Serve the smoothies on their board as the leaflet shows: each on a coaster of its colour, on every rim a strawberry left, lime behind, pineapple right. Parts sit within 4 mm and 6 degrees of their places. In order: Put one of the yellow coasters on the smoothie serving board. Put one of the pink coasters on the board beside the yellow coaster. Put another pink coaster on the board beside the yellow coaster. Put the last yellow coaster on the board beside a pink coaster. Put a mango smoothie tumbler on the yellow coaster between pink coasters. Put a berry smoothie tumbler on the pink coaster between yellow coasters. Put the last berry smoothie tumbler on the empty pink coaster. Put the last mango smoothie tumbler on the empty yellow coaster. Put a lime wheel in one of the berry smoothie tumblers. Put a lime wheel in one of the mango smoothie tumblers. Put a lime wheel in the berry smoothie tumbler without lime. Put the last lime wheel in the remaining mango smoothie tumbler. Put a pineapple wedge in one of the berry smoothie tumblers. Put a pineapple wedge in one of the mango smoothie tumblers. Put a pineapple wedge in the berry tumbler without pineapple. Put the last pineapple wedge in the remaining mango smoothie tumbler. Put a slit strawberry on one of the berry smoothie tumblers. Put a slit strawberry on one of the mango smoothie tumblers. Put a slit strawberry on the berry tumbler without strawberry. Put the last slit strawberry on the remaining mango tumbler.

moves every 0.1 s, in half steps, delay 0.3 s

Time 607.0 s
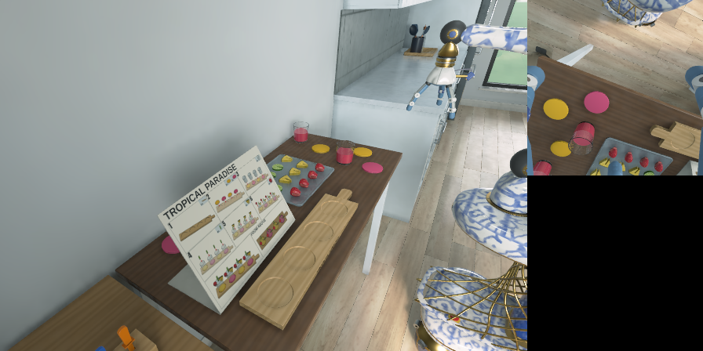C532 R654599515500600500435500424142t500418647i571541647m429541647e722552475

hold
R500496500
R500486500e500486500
R500472500e500470500
R500460500e500458500
R500450500e499456502
R500446500e499456502
R500448500e499456502
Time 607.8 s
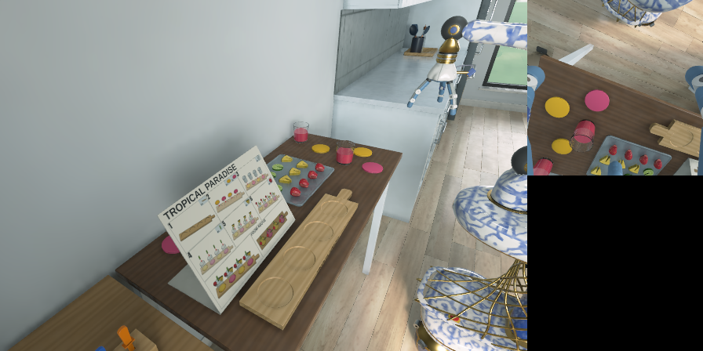C532 R654593515500600500435500424142t500418647i571541647m429541647e722547475

R500454500e500456500
R500456500e500456500
R500458500e500456500
R500458500e500456500
R500456500e500456500
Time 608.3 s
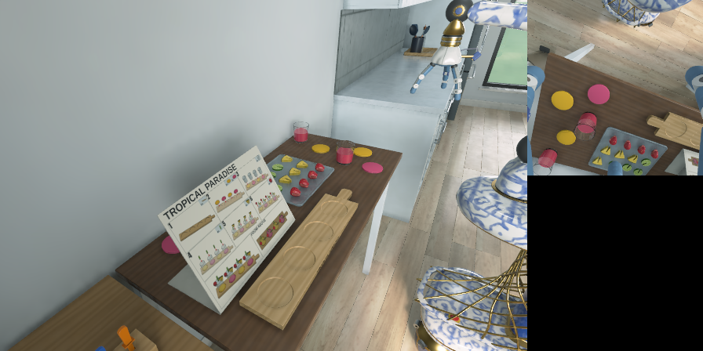C532 R654580515500600500435500424142t500418647i571541647m429541647e722536475

R500456500e500456500
R500456500e500456500
R500456500e500456500
R502460501e501456498
R502470501e503456497
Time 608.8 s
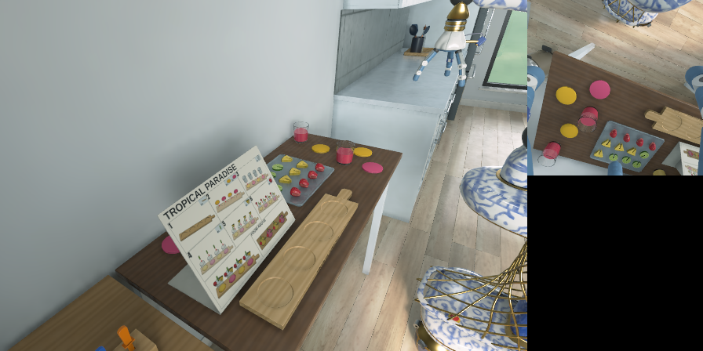C532 R654569515500600500435500424142t500418647i571541647m429541647e722524475

R500482500e501470498
hold
hold
hold
hold
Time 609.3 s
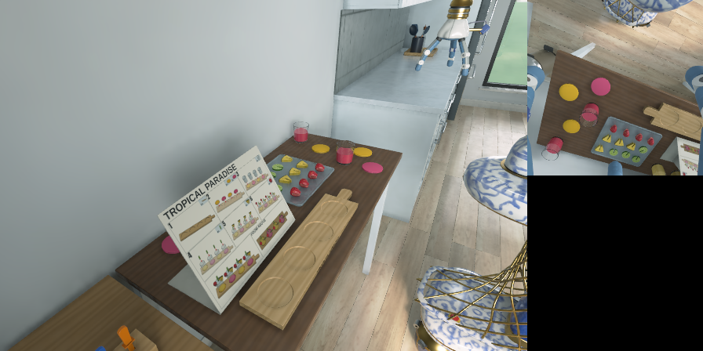C532 R654562515500600500435500424142t500418647i571541647m429541647e722516475

R491512516t500503500i498499500m502499500
R482530534500502500500t500508500i493496500m507496500
R468558554500504500500t500512500i490494500m510494500
R461580564500504500500t500511500i491495500m509495500
R459594570500506500500t500508500i491495500m509495500
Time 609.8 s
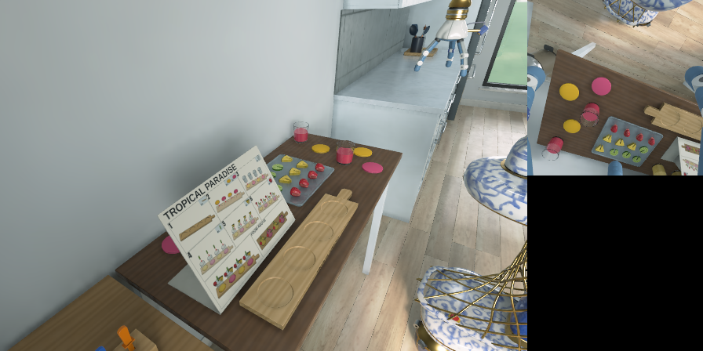C532 R652565518500600500435500424141t500422647i568539647m432539647e720516476

R458598572502508501500t500506500i491495500m509495500
R458600572502508501500t500505500i491495500m509495500
R458602572502510501500t500505500i497498500m503498500
R458604572503512503500t500506500i497498500m503498500
R458604572503512503500t500498500i496498500m504498500
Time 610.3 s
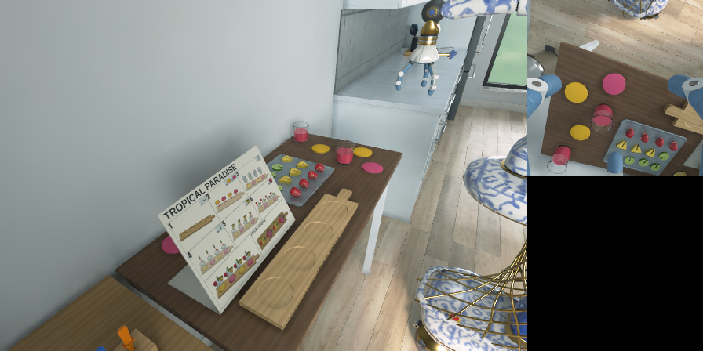C532 R641589536501600499430500428109t500436647i553531647m447531647e706520488

R459604570502512501500t500507500i484491499m516491499
R459604570502512501500t500501500i499499500m501499500
R459604570503512503500t500506500i497498500m503498500
R460604569503510503500t500500499i507504500m493504500
R460606569503508503500
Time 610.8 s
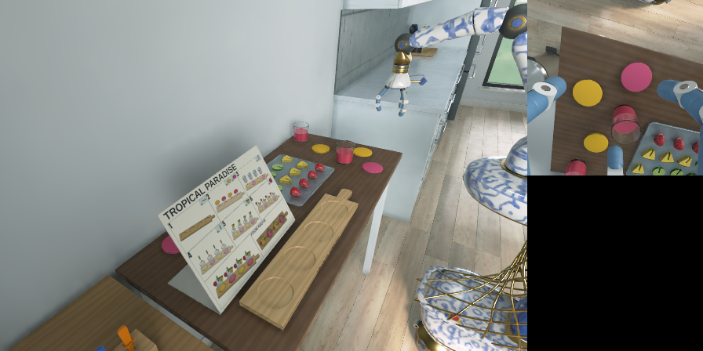C532 R630616554501600499423500436089t500442647i543525647m457525647e689531504

R460606566503508503500
R463604563503508503500
R467598558
R474578543502502501500
R482554527502502501500
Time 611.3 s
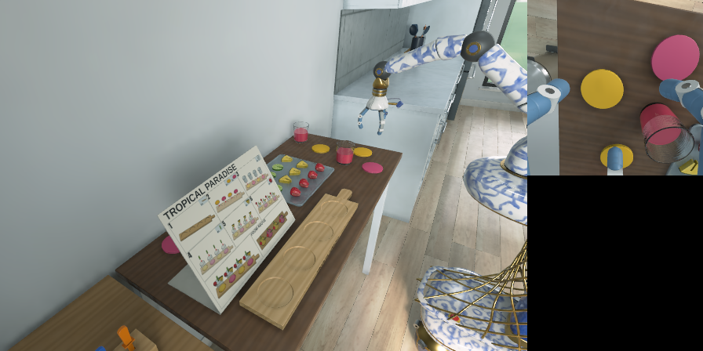C532 R620643571501600499418500442099t500442646i549528647m451528647e675552520

R493526512
R497508503
hold
hold
R500500500
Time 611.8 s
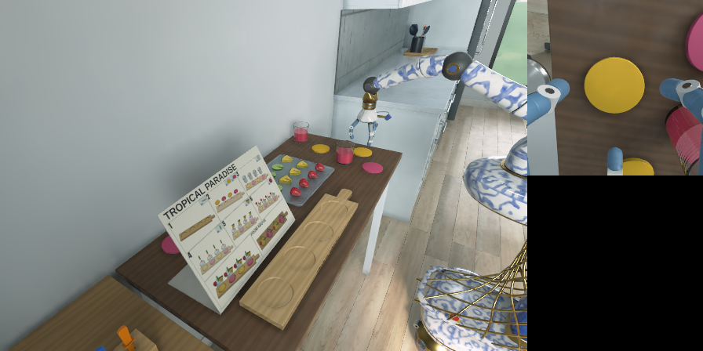C532 R616656578501600500417500444099t500442646i549528647m451528647e671564525

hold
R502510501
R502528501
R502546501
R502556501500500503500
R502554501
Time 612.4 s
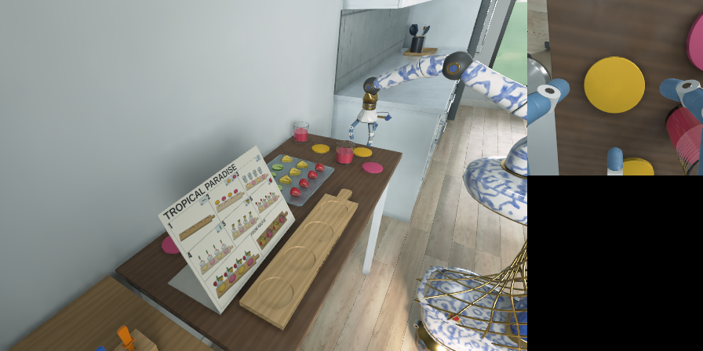C532 R616657578500600500417500444099t500442646i549528647m451528647e670565526

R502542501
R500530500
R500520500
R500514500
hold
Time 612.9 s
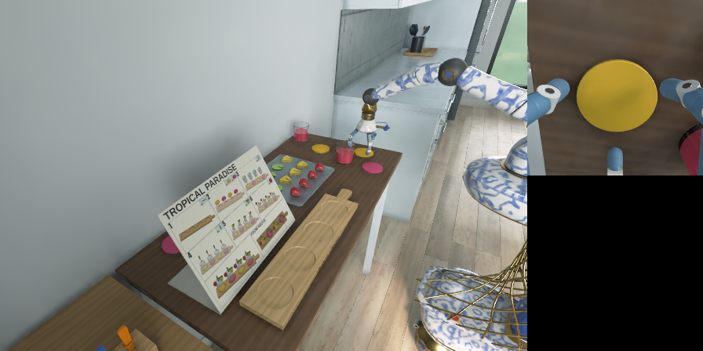C532 R617670578499600500417499444099t500442646i549529647m451529647e669571528

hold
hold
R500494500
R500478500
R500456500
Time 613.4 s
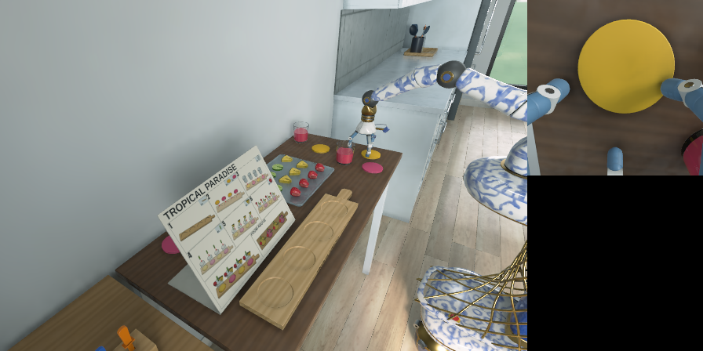C532 R617671578499600498417498444099t500442646i550529646m451529647e669572529

R501446498e501468483
R500450500
R497462500
R500478500
hold
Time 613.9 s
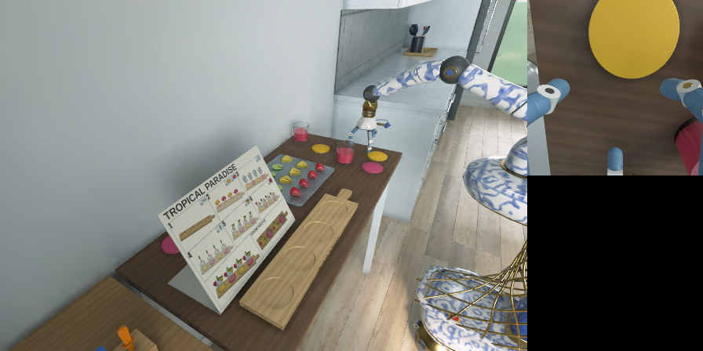C532 R617662578499600500417499444099t500442646i550529647m451529647e670566526

hold
R500500500
R503498500
R513488490
R528478476
R552482457
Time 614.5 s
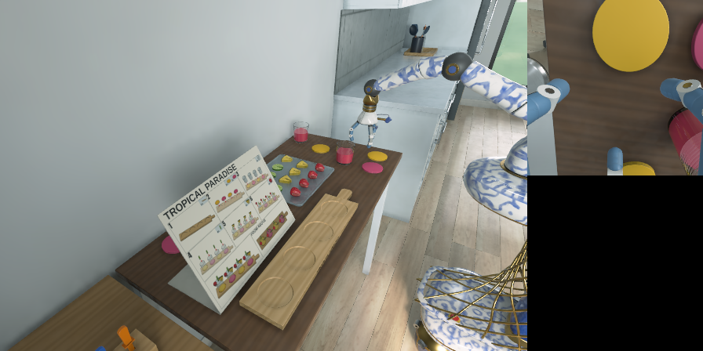C532 R617658578499600500417499444099t500442646i550529647m451529647e670565525

R568494445500500497500
R558508452
R537518468
R517516486
hold
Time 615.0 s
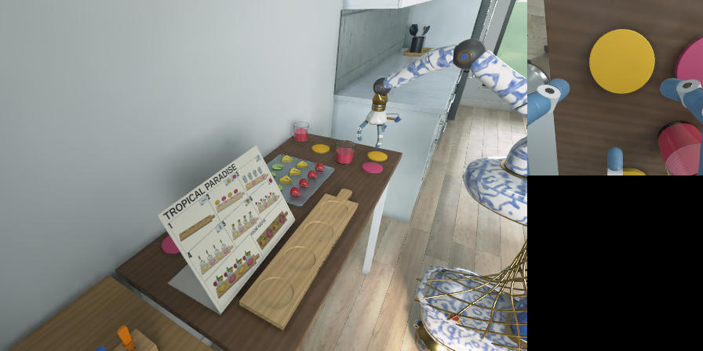C532 R628656569500600501417500444099t500442646i550529647m450529647e677550519

hold
hold
R500518500
R501536498
R500546500
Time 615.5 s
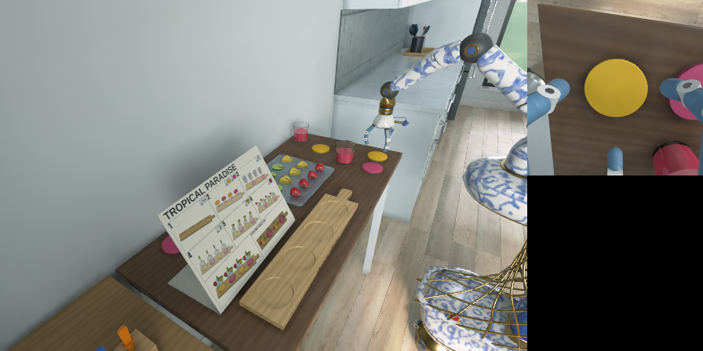C532 R631658566500600500417500444099t500442646i550529647m450529647e678549519

R500546500499500502500
R500538500
R501530498
R500520500
R500516500
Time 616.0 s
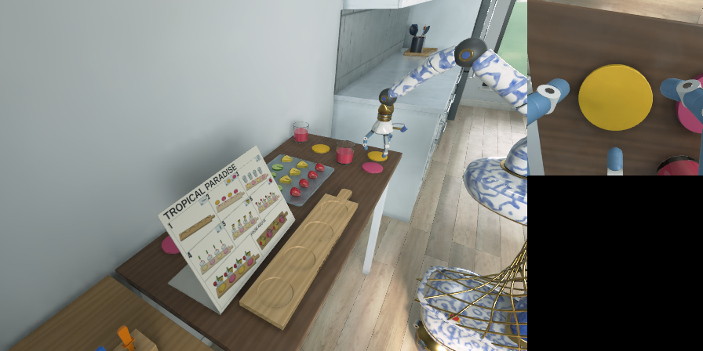C532 R631668566500600499417500444099t500442646i550529647m450529647e675554522

R500508500
hold
hold
R500502500
R500504500
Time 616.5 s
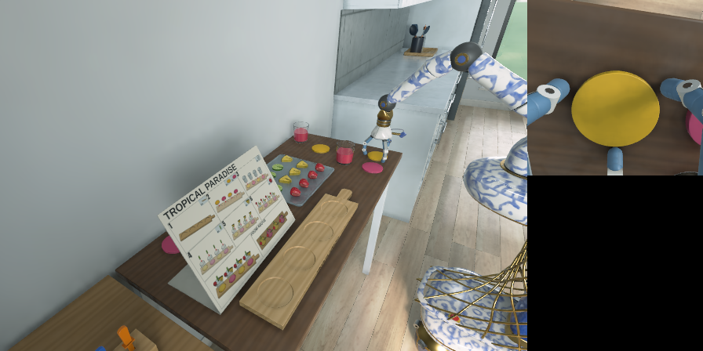C532 R631672566500600499417500444099t500442646i550529647m450529647e674556523

hold
R500504500
hold
hold
Rt500507500i496498500m504498500
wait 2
Rt500503500i495497500m505497500
Rt500504500
Rt500504500i495497500m505497500
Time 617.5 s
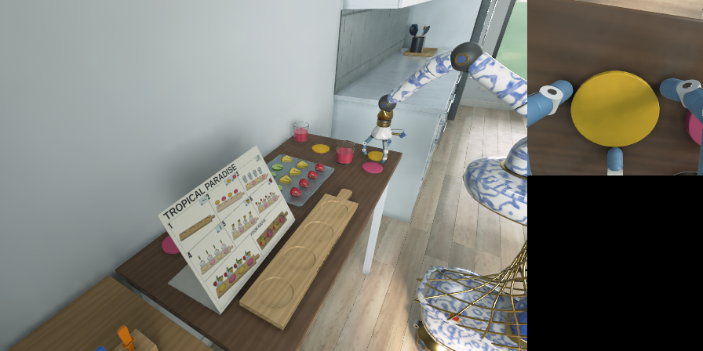C532 R631672566499600499417499444094t500448646i549528646m451528646e675556523

Rt500505500i495497500m505497500
Rt500504500
Rt500499500i495497500m501500500
Rt500501500i497499500m503498500
Rt500505500i493496500m508495500
Rt500508500i491495500m510494500
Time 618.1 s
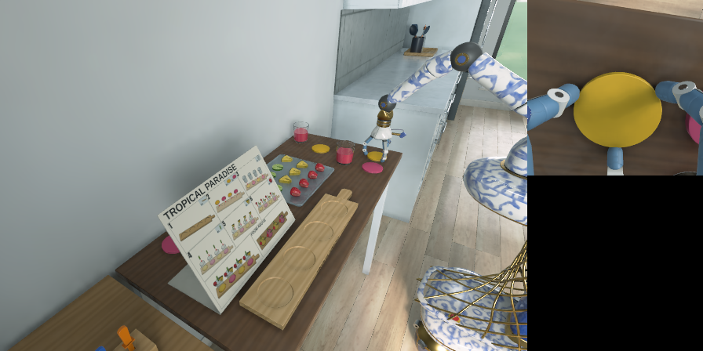C532 R631672566499600499417499444085t500453646i544526646m455526646e674556523

hold
Rt500507499i491494500m510494500
Rt500507499
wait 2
R501494498
R501482498
R500464500
R500448500
R499430502
R500416500
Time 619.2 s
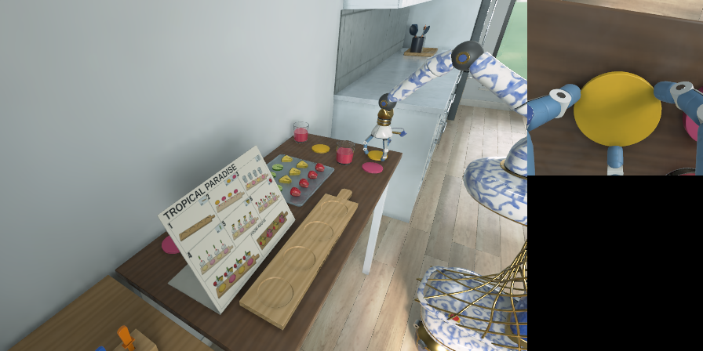C532 R631669566500600499417499444083t500454647i544525647m456526647e675554522

R500408500
R500408500
R500414500
R500424500
R500442500
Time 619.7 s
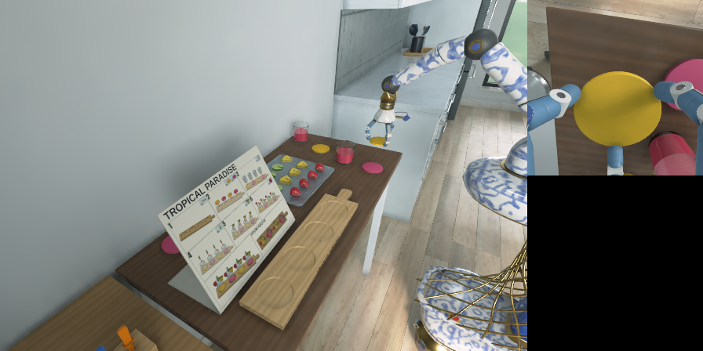C532 R631647566499600500417499444083t500454647i544525647m456526647e681544517

R500460500e500490487
R500480500e496496492
hold
hold
hold
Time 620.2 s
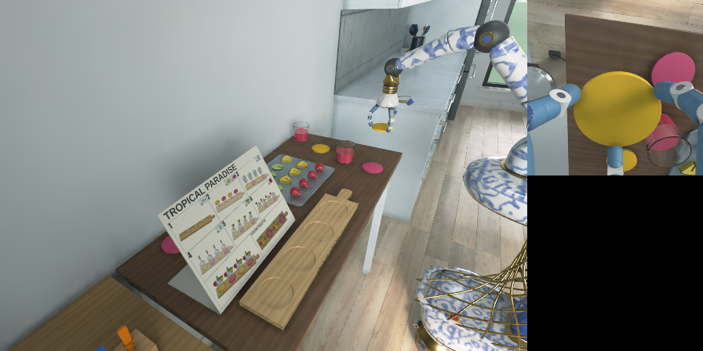C532 R631634566500600500417500444083t500454647i544525647m456526647e684539513

hold
B500503501
B499509502
B499515503
B498521504
Ri490495499m509493499 B498528506
B497534507
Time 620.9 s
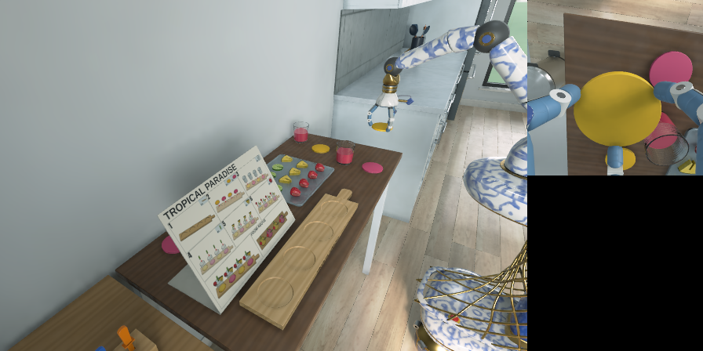C532 R630634564500600499418499443083t500454647i544525647m456526647e681540510

B497538508
B496542509
B496547510
B495551511
B495553511
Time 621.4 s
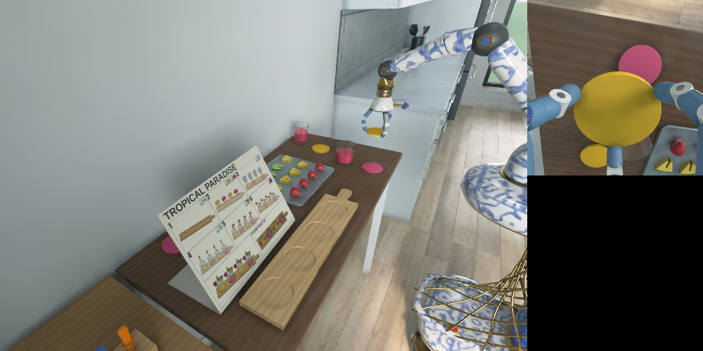C532 R617634548500600499419499441083t500454647i544525647m455525647e670540494

B495554511
B496555512
B495556512
B495556512
B495554511
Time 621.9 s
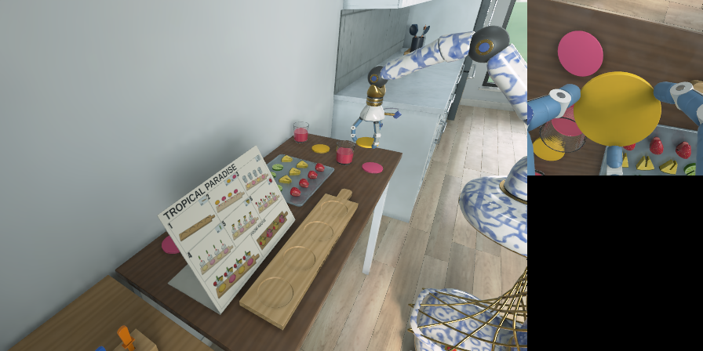C532 R599634521500600499421500438083t500454647i544525647m455525647e652540469

B496551511
B496549510
B496546509
Ri492494499m510495499 B496541509
B497536508
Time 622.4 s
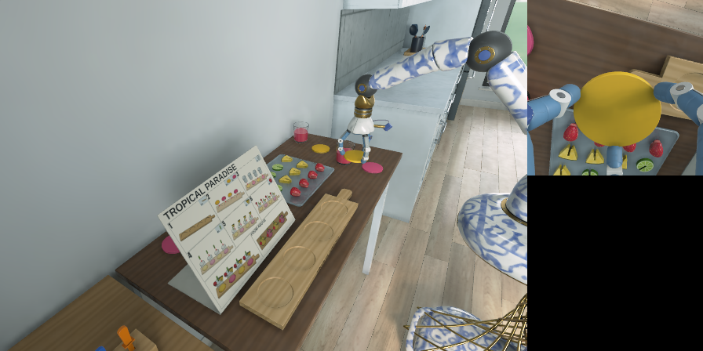C532 R580634492500600499424500435083t500454647i544525647m455525647e636540442

B498531506
B498525505
B498519504
B499512503
B500506501
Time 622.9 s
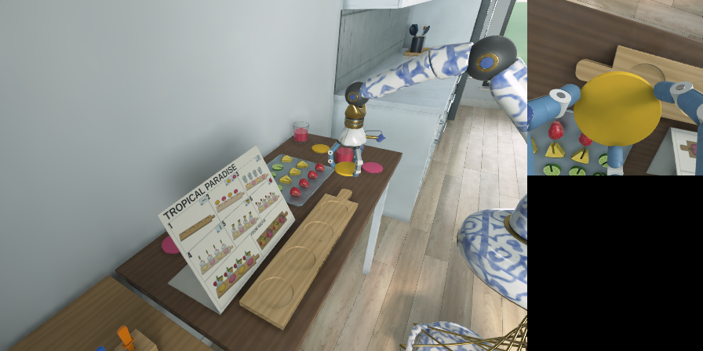C532 R568634472500600500426500433083t500454647i544525647m456526647e626540425

hold
hold
hold
hold
R488496493500494500500
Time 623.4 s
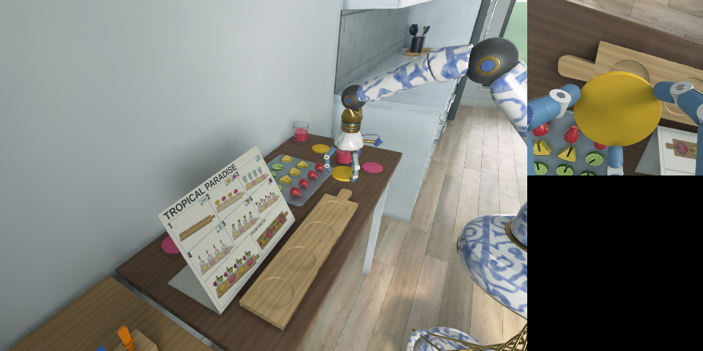C532 R565634467500600499426500432083t500454647i544525647m456526647e625540422

R474496484500488500500i491495499m508493499
R453508469500474500500
R438524458500460500500
R429538451500440500500
R429544448502426501500
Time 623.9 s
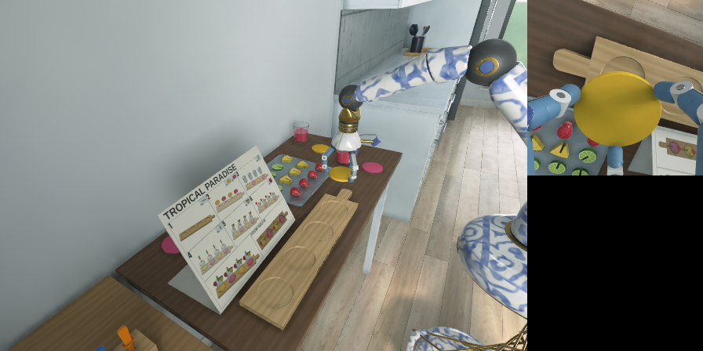C532 R560634464500600499433500426083t500453647i544525647m455525647e622541421

R432546450502420501500
R435548450502422501500
R436552449500432500500
R443554449499446502500
R461546459500464503500m509495499
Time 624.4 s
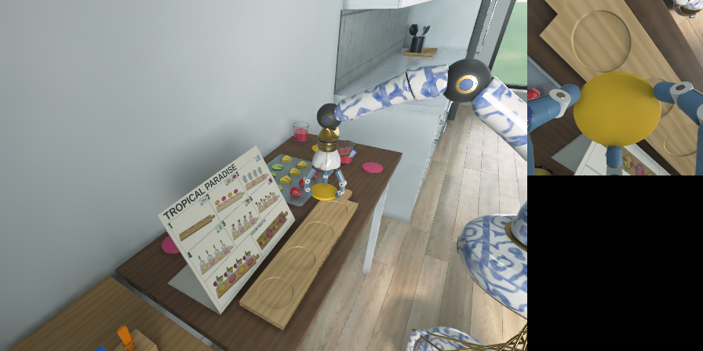C532 R542645451501600500490500400083t500453647i544525647m455525647e612553422

R482534472500480503500
R494516485
hold
hold
hold
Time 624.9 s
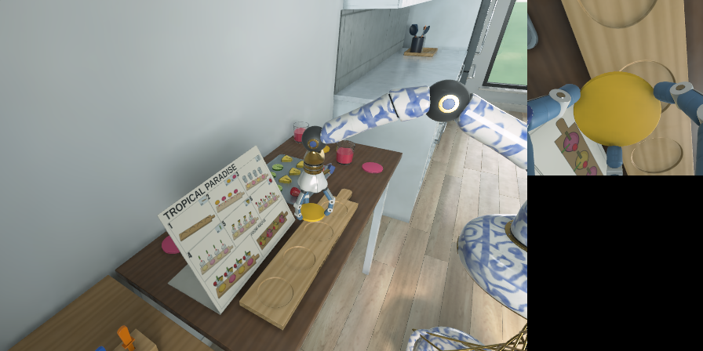C532 R534656441500600500520500402083t500453647i544525647m455525647e605561420

R502500501500500500500
hold
R506510492
R514520483
R522530474
R526536472
R522538477
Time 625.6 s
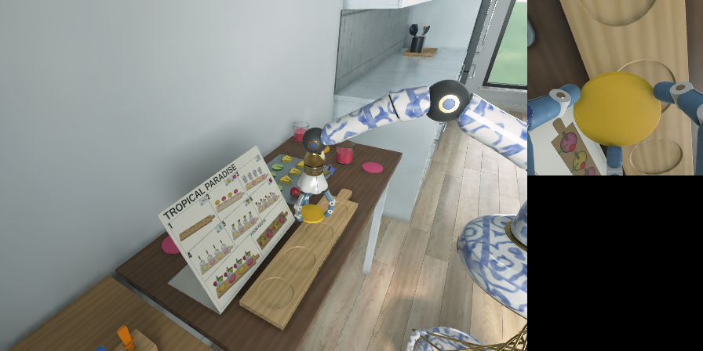C532 R534657440500600500520500402083t500453647i544525647m455525647e605560420

R514532483
R506524492
R503518497
hold
hold
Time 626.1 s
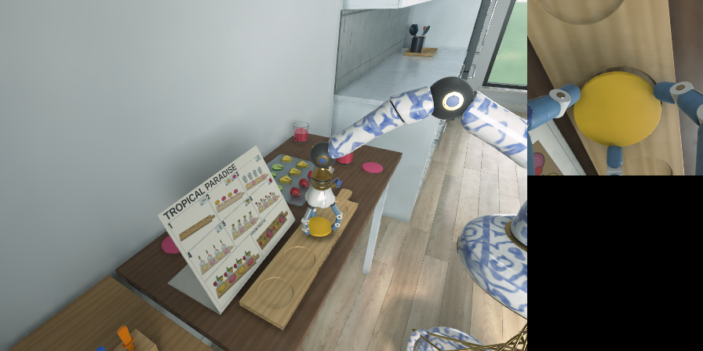C532 R539666435500600500520500402083t500453647i544525647m455525647e605559419

Ri492494499
hold
Rt500506499i494495499m507496499
Rt500502500i498499500m502499500
Rt500499500i500501500m499500500
Rt500499500i501501500m499501500
Rt500498500i502501500m498501500
Rt500498500i502501500m498501500
Rt500493500i505503500m495503500
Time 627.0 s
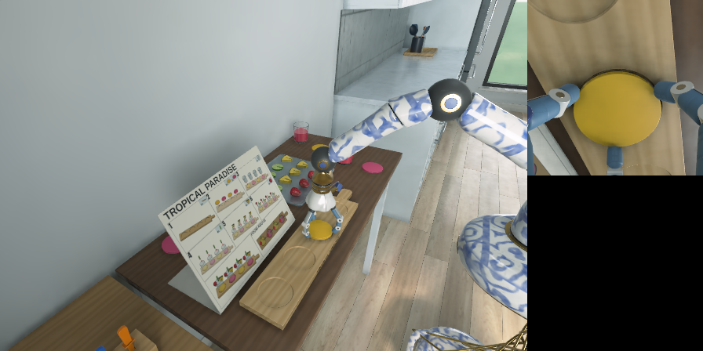C532 R539668435500600500520500402086t500452647i545525647m454526647e605560419

Rt500493500
hold
R500498500i501501500m499501500
R500484500i499500500m501500500
R502464501m502499500
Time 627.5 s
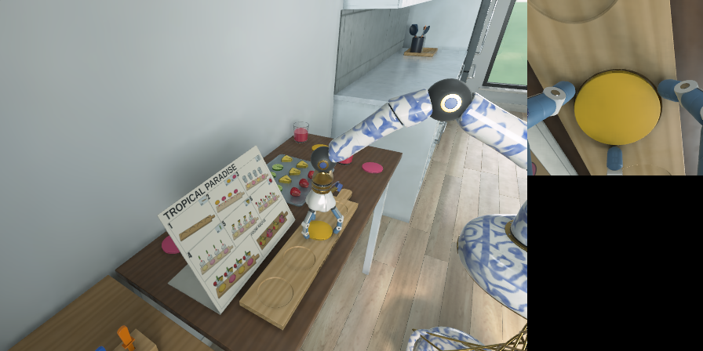C532 R539668435500600500520500402097t500445647i549528647m450528647e605560419

R511442496
R522424492
R536408486
R548396483e557422472
R556390480
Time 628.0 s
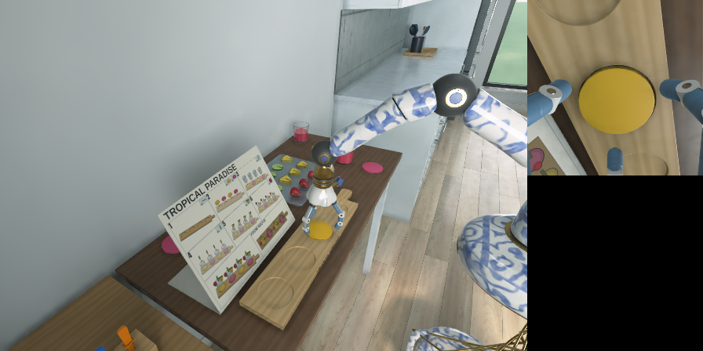C532 R541659434500600500520500402097t500444647i549528647m451528647e610552418

R559390477
R562392476
R565392476
R563398478
R561408478
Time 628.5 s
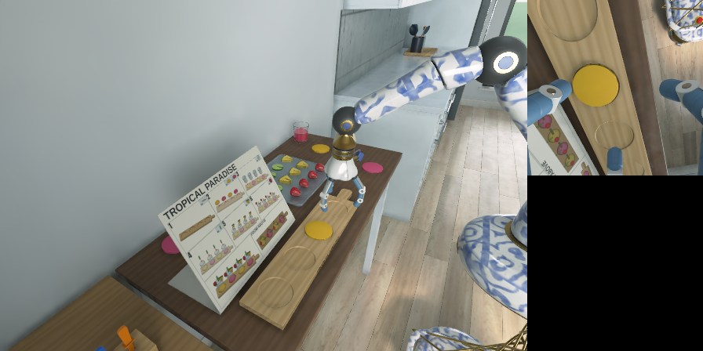C532 R554632429499600501520501402097t500444647i549528647m451528647e628532410

R550432482
R538458485
R522480492
hold
hold
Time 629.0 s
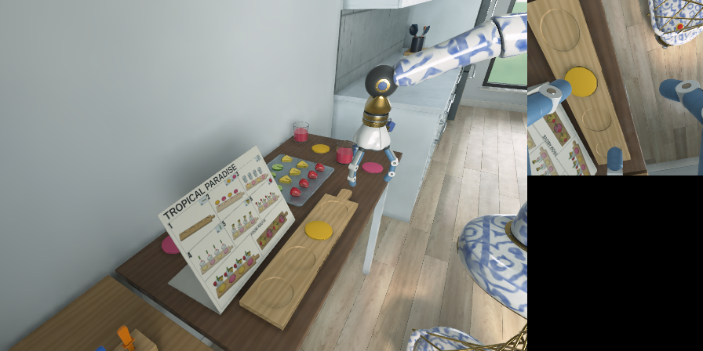C532 R569610424499600500520501402097t500444647i549528647m451528647e645522402

hold
hold
B502501501
B507503503
B513506506
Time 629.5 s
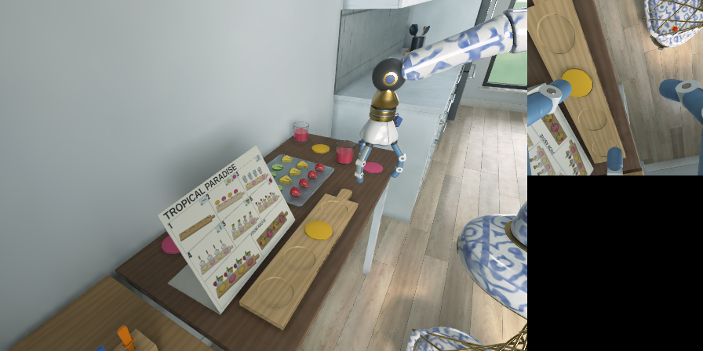C532 R571608423500600500520500402097t500444647i549528647m451528647e645522402

B519509509
B525511512
B530514514
B534516516
B538518518
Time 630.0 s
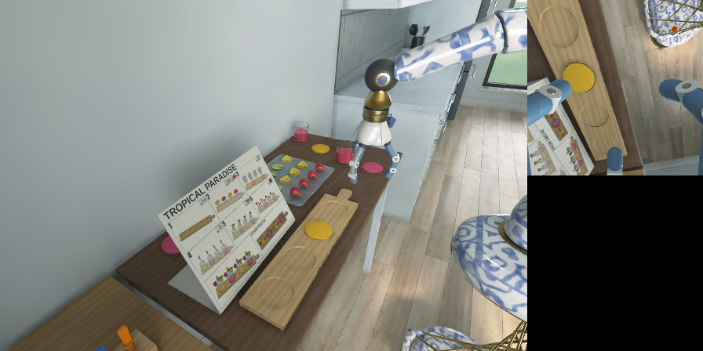C532 R563608422500600500522500402097t500444647i549528647m451528647e636522402

B542519520
B544520521
B546521521
B547522522
B547522522
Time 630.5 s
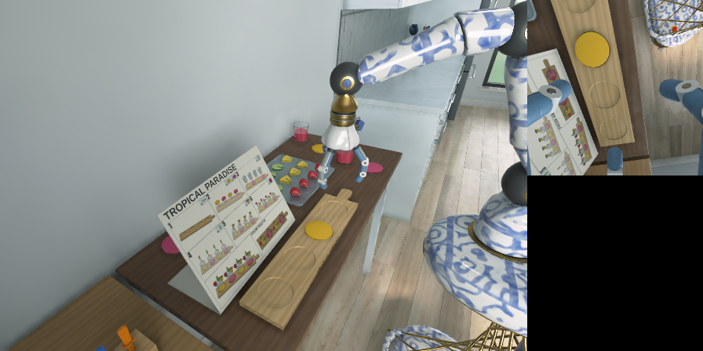C532 R540608417500600500528500404097t500444647i549528647m451528647e613522401

B546522522
B545521521
B543519520
B539518519
B535516517
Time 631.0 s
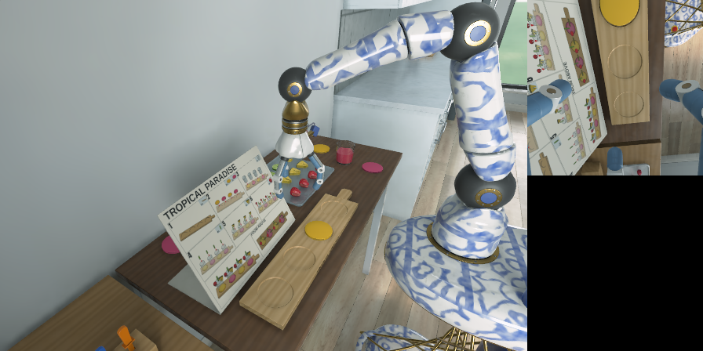C532 R511608408500600500536500407097t500444647i549528647m451528647e585522398

B531514514
B527512512
B521510510
B515507507
B508504504
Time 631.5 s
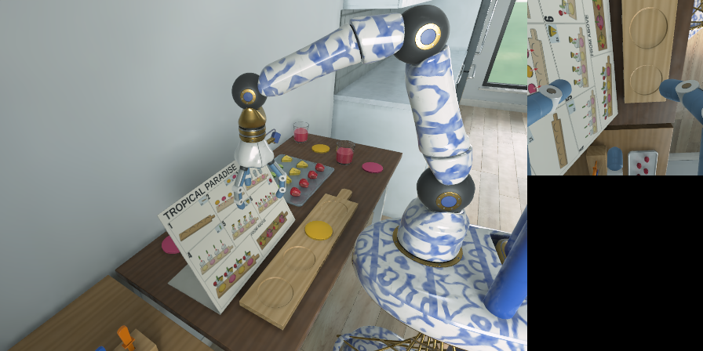C532 R489608400500600500542500409097t500444647i549528647m451528647e565522395

hold
B501500500
B502500500
B503501501
B503502502
